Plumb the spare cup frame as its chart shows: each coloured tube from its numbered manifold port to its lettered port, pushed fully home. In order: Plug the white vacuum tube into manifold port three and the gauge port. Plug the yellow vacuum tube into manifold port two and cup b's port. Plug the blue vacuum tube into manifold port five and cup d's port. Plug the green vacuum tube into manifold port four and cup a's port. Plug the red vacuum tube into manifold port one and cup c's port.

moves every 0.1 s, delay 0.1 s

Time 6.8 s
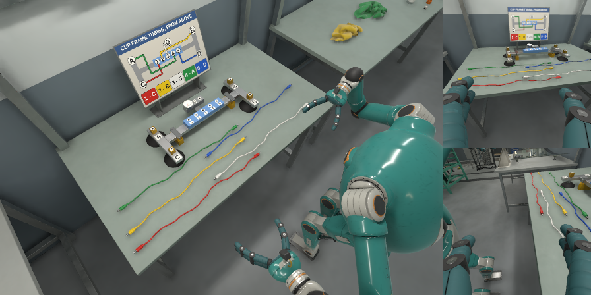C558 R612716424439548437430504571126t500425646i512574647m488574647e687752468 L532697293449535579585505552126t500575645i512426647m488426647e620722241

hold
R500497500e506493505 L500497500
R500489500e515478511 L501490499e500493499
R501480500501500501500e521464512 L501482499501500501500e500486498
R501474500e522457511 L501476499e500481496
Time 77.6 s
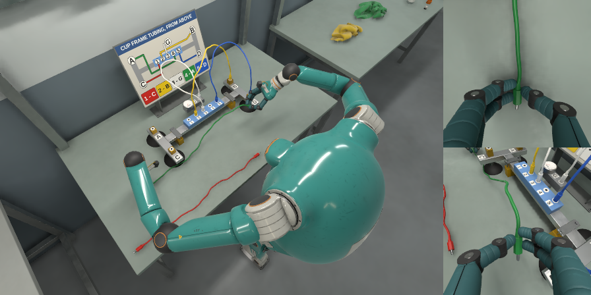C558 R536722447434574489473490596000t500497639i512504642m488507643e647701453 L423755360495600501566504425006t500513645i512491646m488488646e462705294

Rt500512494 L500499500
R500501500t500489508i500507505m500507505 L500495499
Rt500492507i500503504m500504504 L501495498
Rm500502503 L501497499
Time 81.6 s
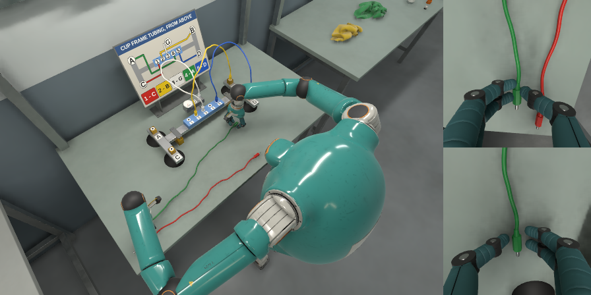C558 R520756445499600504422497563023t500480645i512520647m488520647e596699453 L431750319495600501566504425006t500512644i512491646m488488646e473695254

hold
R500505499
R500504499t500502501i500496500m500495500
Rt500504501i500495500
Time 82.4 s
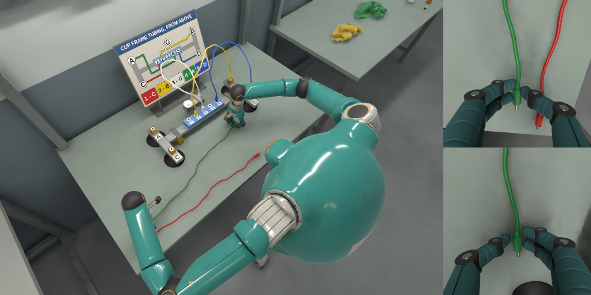C558 R520756445499600503422497563015t500483645i512515647m488515647e595699453 L431750319495600501566504425006t500512644i512491646m488488646e473695254

Rt500499500i500495500m500499500
Rt500499500i500495500
Ri500494500m500500499
Rt500505498i500496498m500494498
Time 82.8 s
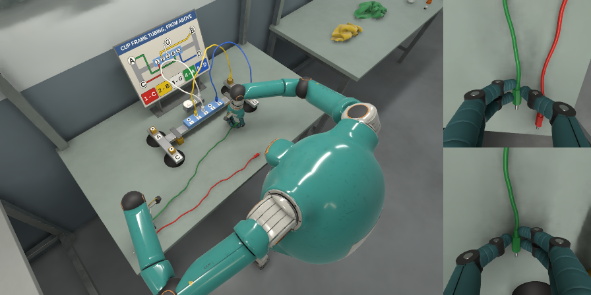C558 R520756445499600504422497563011t500483645i512510647m488512647e595699453 L431750319495600501566504425006t500512644i512491646m488488646e473695254

Rt500517493i500488494m500486494
Rt500527486i500481489m500478489
R501503500t500529484i500479488m500477488
R500499500
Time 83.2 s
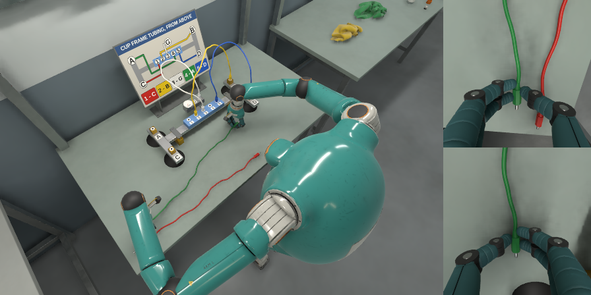C558 R520756444499600504422497563007t500485644i512507646m488510646e595699453 L431750319495600501566504425006t500512644i512491646m488488646e473695254

R500493500t500528485
R500484500
R501478501500501501500 L500499500
R503476502498504507500 L501495502503496496500
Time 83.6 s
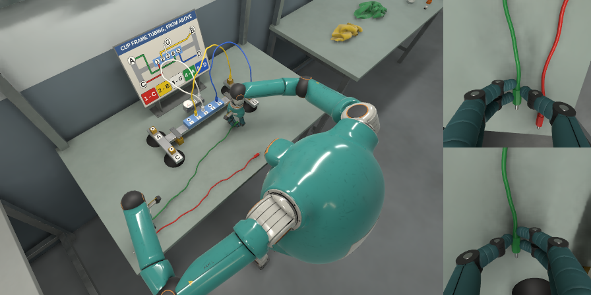C558 R520753445499600504422497563006t500485644i512507646m488510646e595697453 L431750319495600501566504425006t500512644i512491646m488488646e473695254

R505477504497507513500 L502489504507492491500
R508478506497508515500 L504485506509490490500
R508477507497508516500 L505483508510490490500
R509478508497507516500e538498507 L506481509510490490500
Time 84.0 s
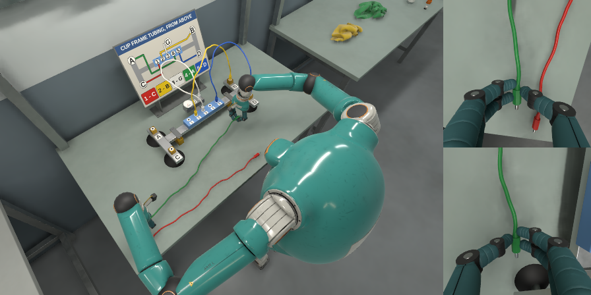C558 R522742446483599501429487570006t500485644i512507646m488510646e605696457 L432745321504599510574504432006t500512644i512491646m488488646e473695254

R511479509497507516500e540498505 L507480511511491490500
R512480510497507516500 L509479513511491491500
R512481511498507517500 L510478514511492491500
R513482511499507517500 L511478516511494491500
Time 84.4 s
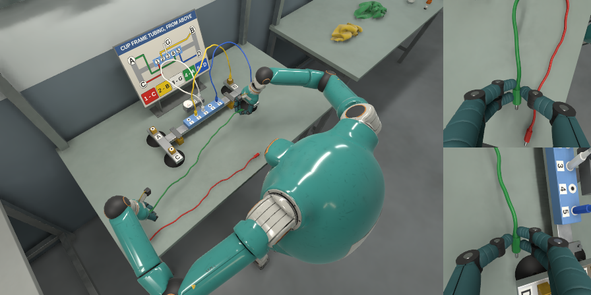C558 R526733450460592500442475578006t500485644i512507646m488510646e622695459 L435736327516595528583503444006t500512644i512491646m488488646e474697254

R514483510499507516500 L513478518511494491500
R514484509499508516500 L515478520511495491500
R514485508499508517500 L517479522512496491500
R515487507499507517500 L520480524512496491500
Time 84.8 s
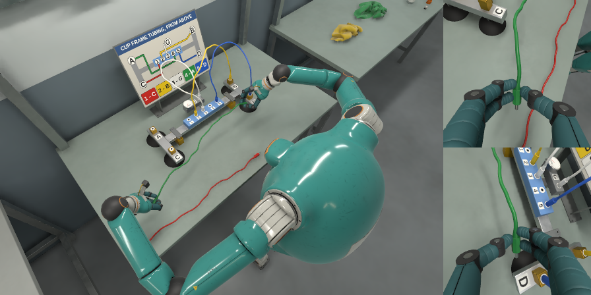C558 R531724455439579504459464584006t500485644i512507646m488510646e640696457 L441726335525586545588500452006t500512644i512491646m488488646e474700255

R515489505499508516500 L523482526511497491500
R514491502500508516500 L526485528511497491500
R514492500500508516500 L528488530511497491500
R513494498500509516500 L530490533510497491500
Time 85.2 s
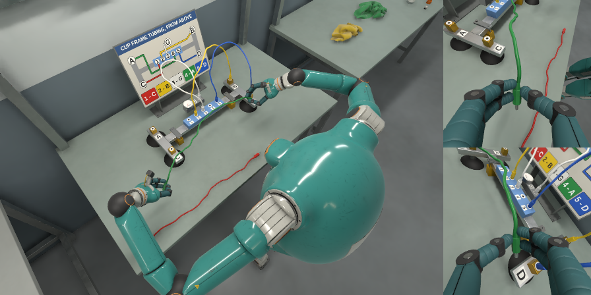C558 R537719457422562512479457588006t500485644i512507646m488510646e656699450 L451718346532573560590496456006t500512644i512491646m488488646e475706258

R511496496500509516500 L532492536510496492500
R508497495499509516500 L531495539509495493500
R505498496499509515500 L529497542508493493500e506523519
R501499498499509514500 L524499545507491494500e505523522
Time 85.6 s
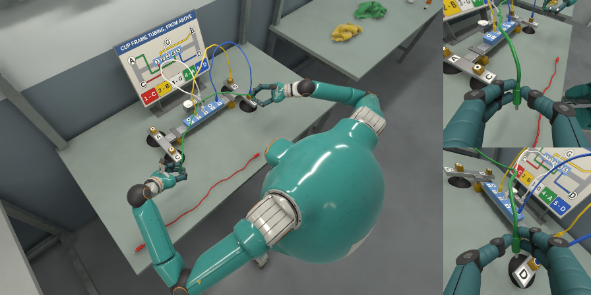C558 R542716456412542522502456590006t500485644i512507646m488510646e666709439 L465714362536560572592492461006t500512644i512491646m488488646e477714263

R495500501499509513500 L520500547507489495500e504520524
R488500505499509512500 L511500549506487497500e501517527
R483499508498509511500 L503500548505486498500
R482500510498507509500 L496501539504488498500
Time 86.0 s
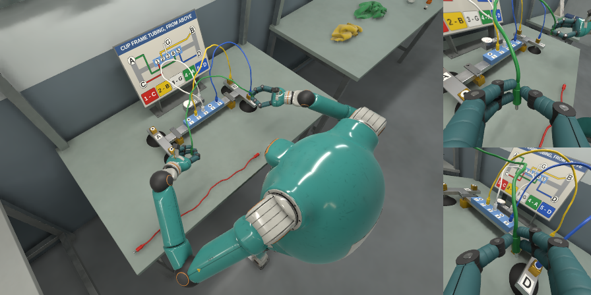C558 R540715457409524534522460589006t500486644i512507646m488510646e663726426 L473714383528550582596488475006t500512644i512491646m488488646e478722274

R485500508498504506500 L493500528503491499500
R492500504 L495500514501495500500
R497500501
L499500500
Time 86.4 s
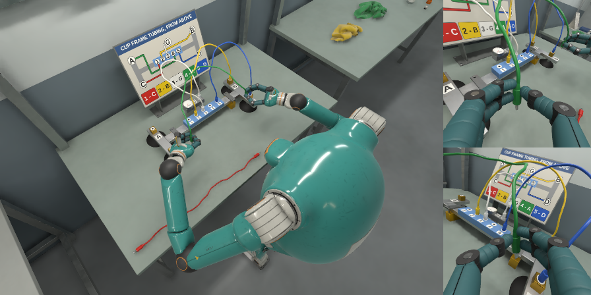C558 R534714460410517540532465588006t500486644i512507646m488510646e654735422 L471713396518546587598487487006t500512644i512491646m488488646e478725283

R500500500
hold
hold
B499501499
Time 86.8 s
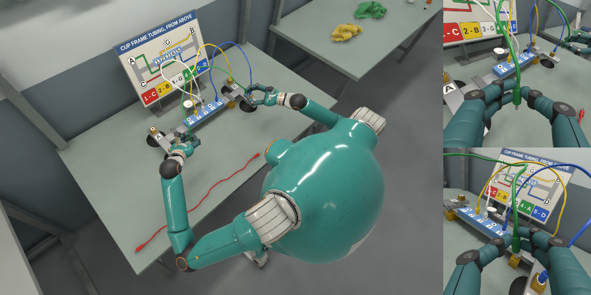C558 R534714460410517540532465588006t500486644i512507646m488510646e654735422 L471713396517546587598487487006t500512644i512491646m488488646e478725283

B497504498
B495509495
B491515492
B488520490
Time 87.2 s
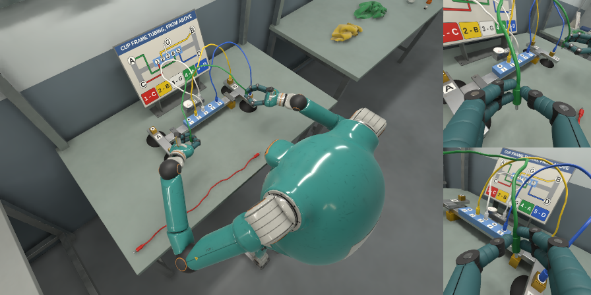C558 R534714459410517540533465588006t500486644i512507646m488510646e654735420 L471713396518546587598487487006t500512644i512491646m488488646e477725282

L500500498 B485524488
B483527486
B481531484
B480533482
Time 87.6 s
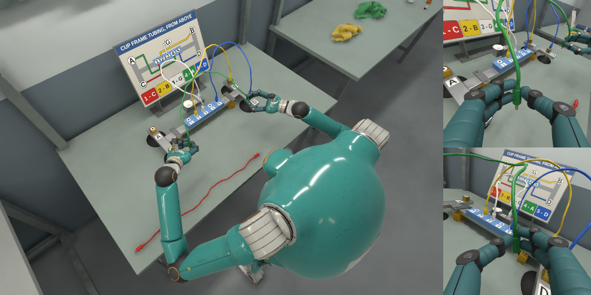C558 R535714449412517543536465587006t500486644i512507646m488510646e653735406 L470714388521546586598487483006t500512644i512491646m488488646e471725274

B478535481
B477537480
B477537480
B478537481
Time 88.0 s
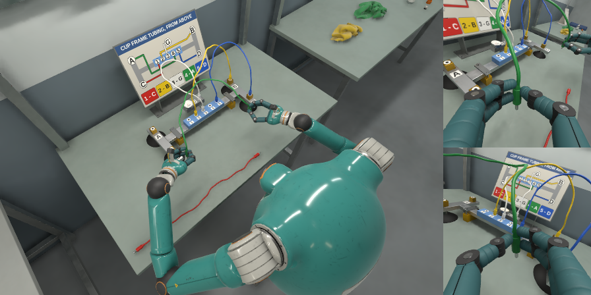C558 R537714434414517548541465584006t500486644i512507646m488510646e652735384 L468714377526546585597487478006t500512644i512491646m488488646e463725263

B479536482
B479534482
B480531483
B483528485
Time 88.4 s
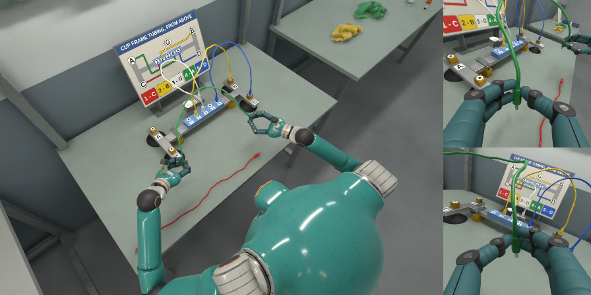C558 R537714419417517553545465582006t500486644i512507646m488510646e649735363 L465714366531546583595487472006t500512644i512491646m488488646e454725253

B485525487
B487521489
B490516491
B493510494
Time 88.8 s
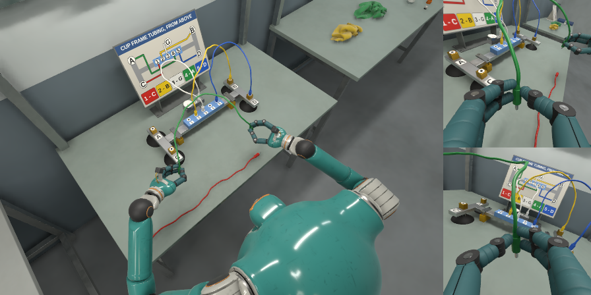C558 R536714408419517557549465580006t500486644i512507646m488510646e647735347 L462714358534546582594487468006t500512644i512491646m488488646e447725246

B497505497
hold
hold
hold
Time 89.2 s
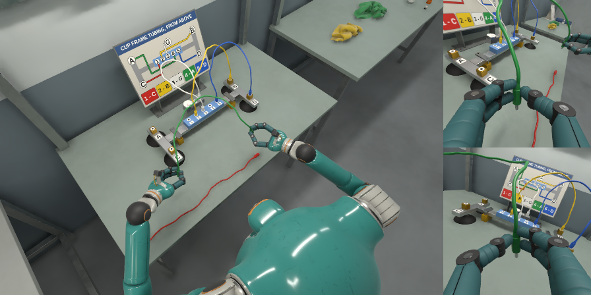C558 R536714405420517558550465579006t500486644i512507646m488510646e646735343 L462713356535546581594487467006t500512644i512491646m488488646e445725244

hold
hold
hold
hold
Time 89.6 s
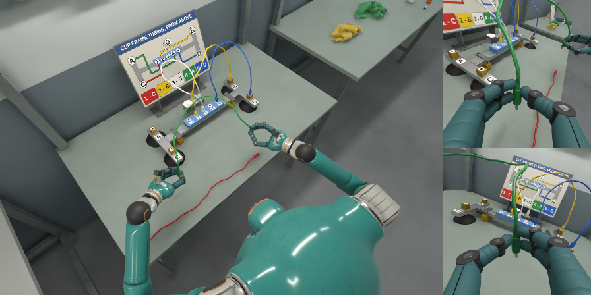C558 R536714406420517558550465579006t500486644i512507646m488510646e646735343 L462714356535546581594487467006t500512644i512491646m488488646e445725244

R494498507496502503500 L497495508500496503500
R487496515492503506500 L493491517501492505500
R476499527490504505500 L486491531501489505500
R468505537490505503500 L480494542501488503500
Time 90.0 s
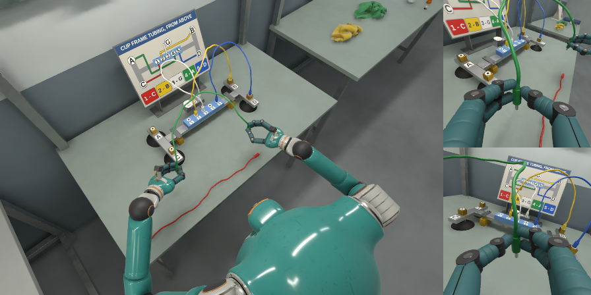C558 R533713410421518559554474580006t500486644i512507646m488510646e641736345 L459711361526547584596492475006t500512644i512491646m488488646e444724247

R464507541491506501500 L477496548503487503500
R465508541493505499500e455494527 L475500548505486503500
R466507540494504499500e460489526 L474503547507486503500
R467507540496504501500e461488522 L474505547509487504500
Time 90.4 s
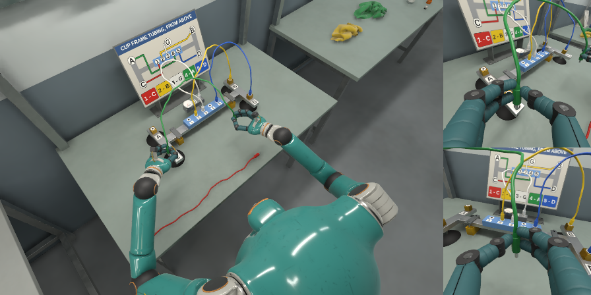C558 R517717428425525561559484579006t500486644i512507646m488510646e621736356 L449710382507544590600497493006t500512644i512491646m488488646e445724263

R468507539498503503500 L472508547511487506500
R470508537499503505500 L472512546512486507500
R472506535501503508500 L472514544513487508500
R474507533503504511500 L472517542514488508500
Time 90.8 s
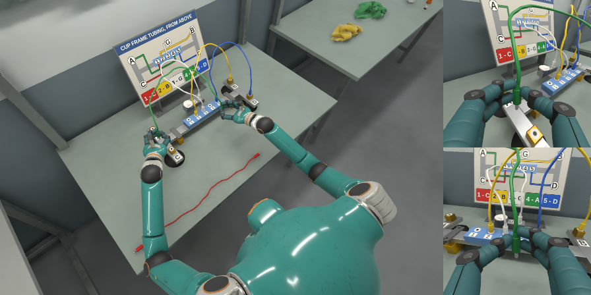C558 R503719444426523564563491577006t500486644i512507646m488510646e605731364 L436713403487528595599505512006t500512644i512491646m488488646e453727277

R475509531505506512500 L472522540515488504500
R476511528505508512500 L474526538515489501500
R481511521503508509500 L481524530512491498500
R488511514502507505500 L489518519508494496500
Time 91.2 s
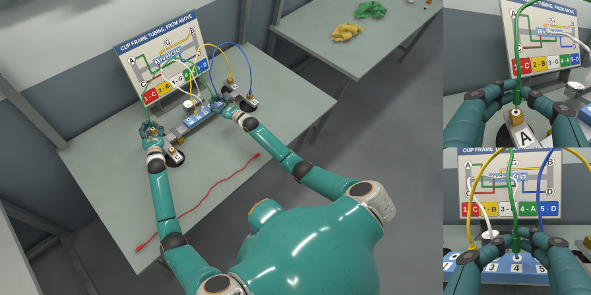C558 R492723457430507571571498571006t500486644i512507646m488510646e588728363 L425722420471508596596505528006t500512644i512491646m488488646e464727291

R495507506501504502500 L496509509504497497500
R499503501 L498504502
hold
hold
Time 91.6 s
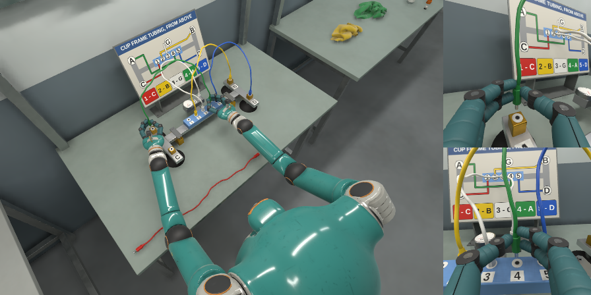C558 R490725459433504574574500567006t500486644i512507646m488510646e580727361 L423725424468503595595500532006t500512644i512491646m488488646e468725297

L500501500
R500500500
hold
hold
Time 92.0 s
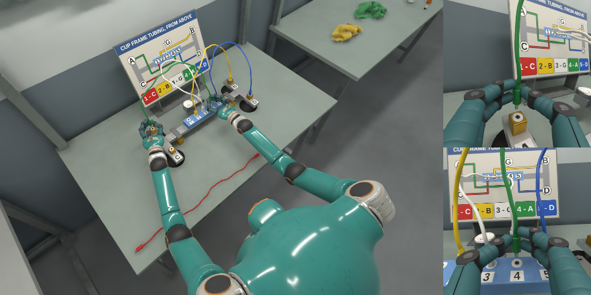C558 R490725459433504574574500567006t500486644i512507646m488510646e579727361 L423725424468504595595500532006t500512644i512491646m488488646e468725297

hold
R500502500501500500500 L501503500
R500504500 L502507501500500501500
R499505500501500499500 L502509502500500502500
R499505500502500499500 L502507502500500502500
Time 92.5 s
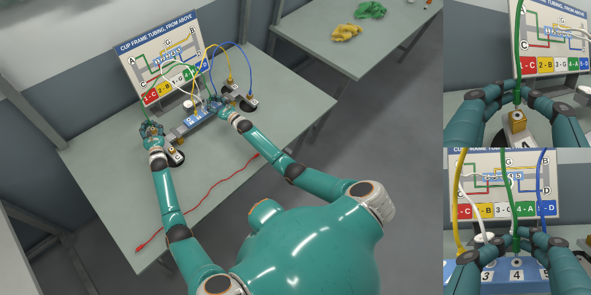C558 R490726459433503574574499567006t500486644i512507646m488510646e579727361 L424727424468504595595501532006t500512644i512491646m488488646e468725297

hold
R500501499
hold
hold
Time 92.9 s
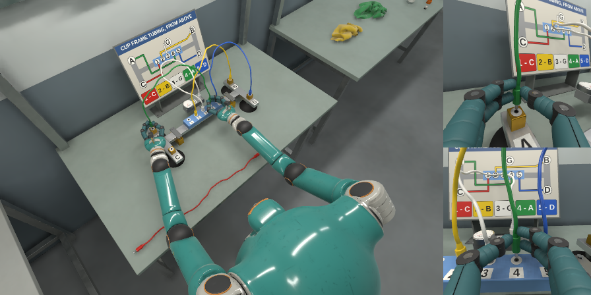C558 R489727459433502574574497567006t500486644i512507646m488510646e579727360 L424728424468503595595503532006t500512644i512491646m488488646e469725298

hold
R500501500499500499500 L500502500
R500503500 L500504500
R500504500 L500505500
R500506500 L500507500499500500500
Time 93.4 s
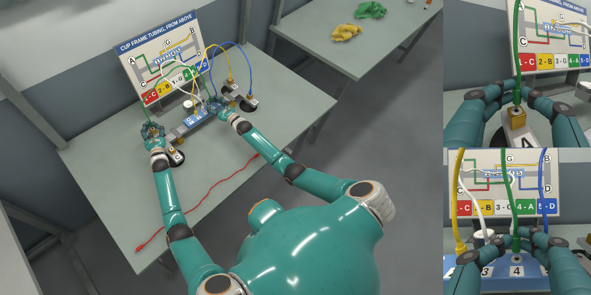C558 R489728459433504574574497567006t500486644i512507646m488510646e579727360 L424729424468503595595502532006t500512644i512491646m488488646e469725298

R500507501 L500510499
R500507501 L499512499
R500506501 L499512500
L499512500
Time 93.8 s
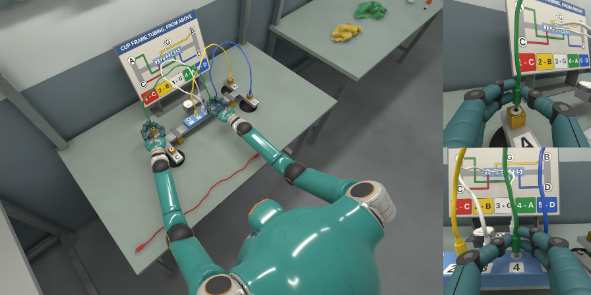C558 R489729459433503574574497567006t500486644i512507646m488510646e579727360 L424729424468502595595503532006t500512644i512491646m488488646e468724298

hold
hold
hold
L499506500
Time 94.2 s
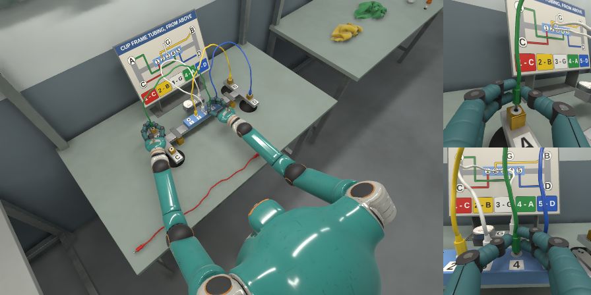C558 R490730459433503574574497567006t500486644i512507646m488510646e579727360 L424729424468501595595503532006t500512644i512491646m488488646e468724298

L499501499
L499501498
R500502501 L500502498
L500504498
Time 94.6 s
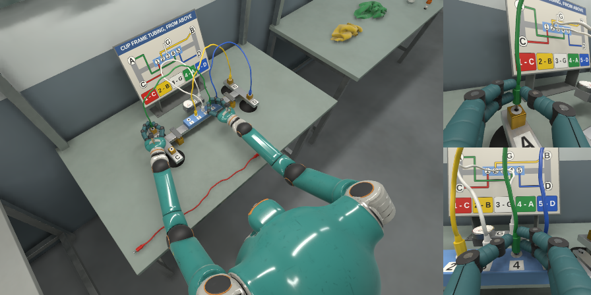C558 R489730459433503574574497567006t500486644i512507646m488510646e579727360 L424729424468503595595503532006t500512644i512491646m488488646e469725298

L500506499
L499509499
L499512499
hold
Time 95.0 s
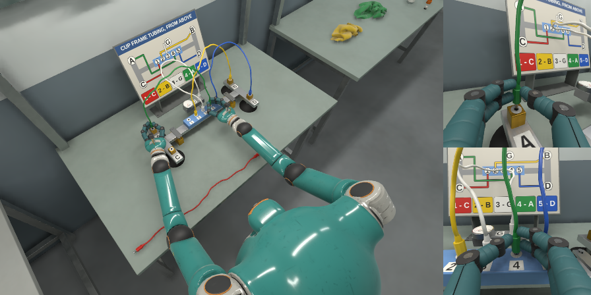C558 R489730459433503574574497567006t500486644i512507646m488510646e579727360 L424729424468502595595503532006t500512644i512491646m488488646e469725297

L499512499
hold
hold
hold
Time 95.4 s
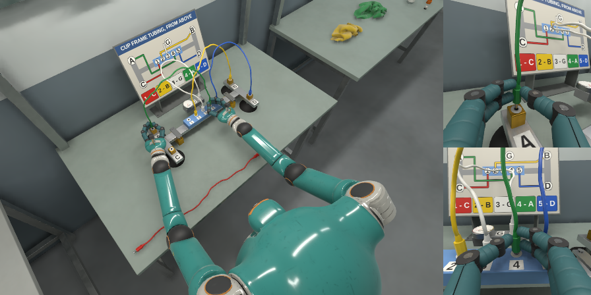C558 R490730459433503574574497567006t500486644i512507646m488510646e579727360 L425729424468501595595503532006t500512644i512491646m488488646e469725298

hold
hold
L499506499
L499501499
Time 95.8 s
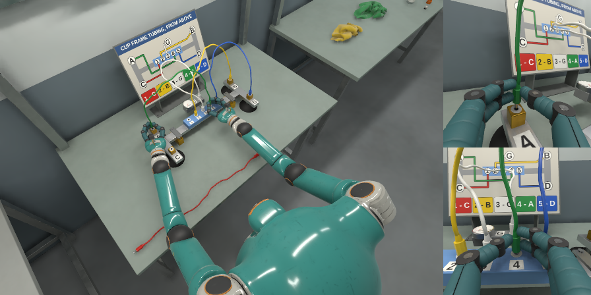C558 R490730459433503574574497567006t500486644i512507646m488510646e579727360 L425729424468501595595503532006t500512644i512491646m488488646e469725298

L498501498
L498502497
L498504498
L499506499
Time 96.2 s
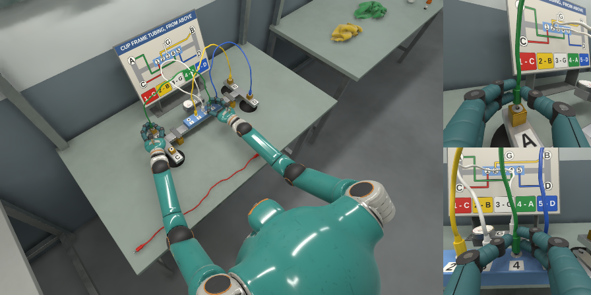C558 R489730459433503574574497567006t500486644i512507646m488510646e579727360 L424729423468503595595503532005t500512644i512491646m488488646e469726297

L499508500
L499510499
hold
hold
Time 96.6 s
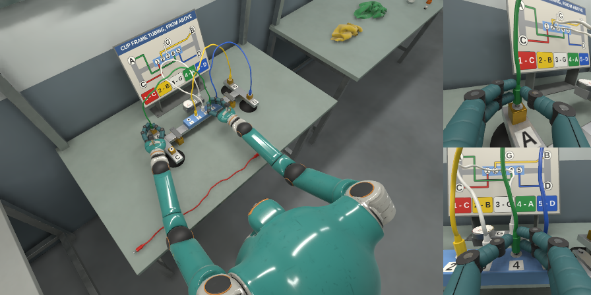C558 R489730459433504574574497567006t500486644i512507646m488510646e579727360 L424730423468503595595503532005t500512644i512491646m488489646e468726297

hold
hold
hold
R500506501499500499500 L498509500498499499500
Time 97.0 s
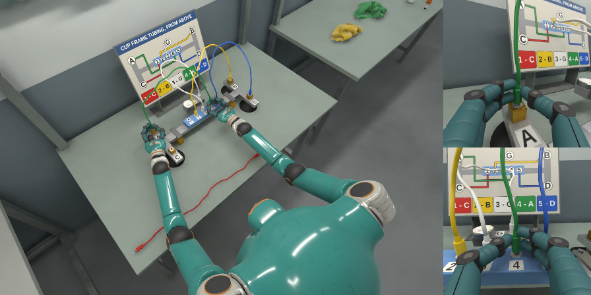C558 R489730459433503574574497567006t500486644i512507646m488510646e579727360 L424731423468503595595503532005t500512644i512491646m488489646e469726296

R500510501 L498513500
R500513501498500498500 L498517500497500499500
R499516501 L498520500
R500518502 L498521500
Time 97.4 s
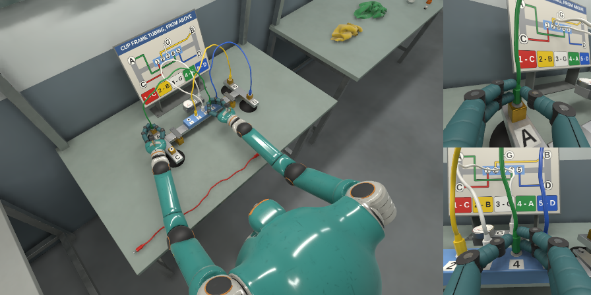C558 R489731459433504574574497567006t500486644i512507646m488510646e579726361 L424731423468503595595502532005t500512644i512491646m488489646e469725297

R500519502 L498522500
L497518500
R499515502 Lt500483491i500516492m500517492
L497516502496499499500t500486493i500513493m500514494
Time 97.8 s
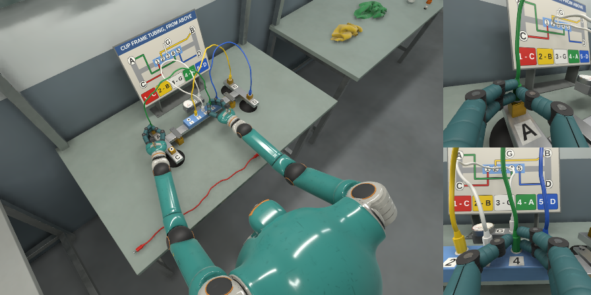C558 R489732459433503574574497567006t500486644i512507646m488510646e579726361 L425733422468503595595503532000t500507642i512493645m488491645e468725297

Lt500490496i500510496m500511496
Lt500494498i500507497m500507497
Lt500498500i500504499m500504499
R499514502 L496514502t500501501i500501499m500501500
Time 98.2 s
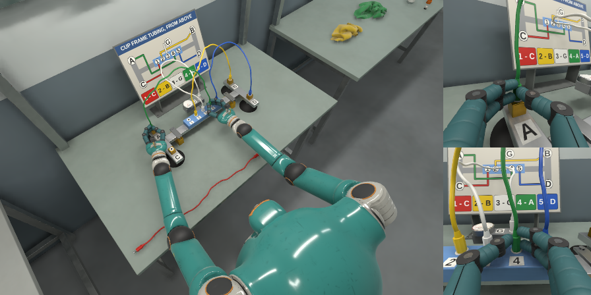C558 R489732459433503574574497567006t500486644i512508646m488510646e578726361 L425733422468503595595503532000t500507642i512493646m488490645e469725297

R499508502498501498500 L496508502498500498500
R499502502499501499500t500527486i500479489 L496502502499500499500i500501499
R499501502500500500500t500520491i500487493m500484493 L497500502i500501500m500501500
Rt500505498i500501498m500498498 Li500499501m500499500
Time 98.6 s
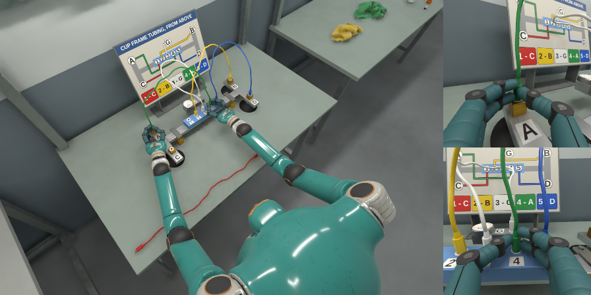C558 R489732459433504574574497567006t500486644i512508646m488510646e578727360 L424733422468503595595503532000t500509643i512493645m488490646e468726297

Rt500495501i500511500m500508500 Lt500501500i500497501m500497500
Rt500493501i500512501m500510500 Lt500503500i500496500m500496500
Rt500493501i500511501m500509500 Lt500504500i500494500m500495500
Rt500495501i500505501m500505500 Lt500510501i500490500m500493500
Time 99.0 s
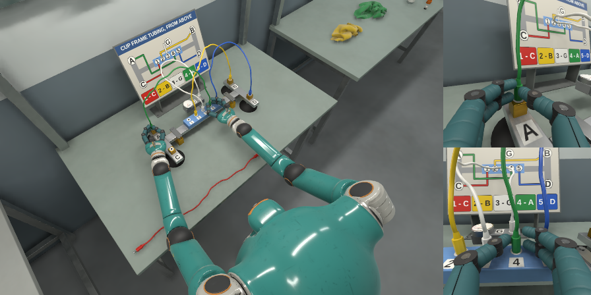C558 R489732459433503574574497567020t500481645i512517646m488518646e579728360 L424733422468504595595503532004t500510643i512491646m488487646e469727296

Rt500499500m500501500 Lt500513503i500491501
Lt500513503m500496501
Rt500501500i500499500
R501503499 L501503499t500500501i500498500
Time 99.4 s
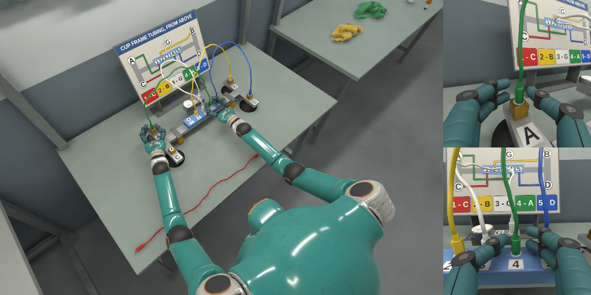C558 R489731460433503574574497567025t500478645i512521647m488520646e578727360 L424733423468504595595503532025t500524645i512482647m488481646e468726297

R504500495 L502500495t500497500m500499500
R508497490 L504497488t500496500
R514494483 L508494479
R517492480 L509491474
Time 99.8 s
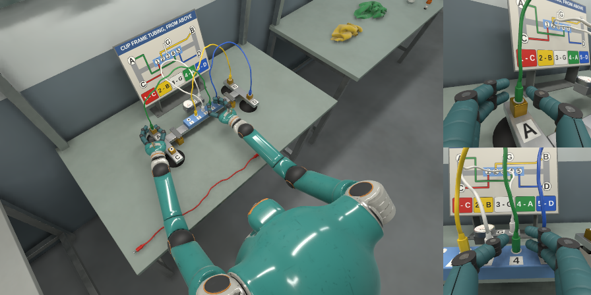C558 R492730457433503574574497567024t500479645i512520647m488520646e580730358 L425731419468504595595503532024t500522646i512480647m488480647e469728294

R512495486 L506494482e503513482
L502500494
R500503500
R500503501
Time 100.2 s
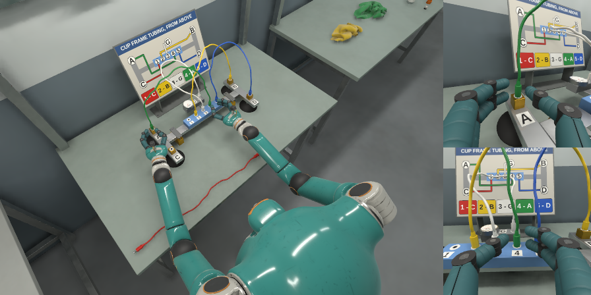C558 R496727452433503574574497567024t500479645i512520647m488520646e585735353 L427728413468504595595503532024t500521646i512480647m488480647e472734287

L500501500
hold
R500503500 L500502500
R500504500 L501503500
